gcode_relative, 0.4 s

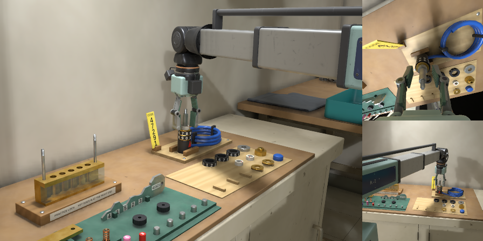R 829 -327 93, 0 0 -100, -31 -95 0, 45. Base. Camera 159 579 412, 58 -77 -27, -79 -61 4

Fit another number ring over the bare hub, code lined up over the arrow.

G91 G1 X-55.9 Y11.8 Z-16.8 A0.0 B-0.1 C-7.8 S45.1
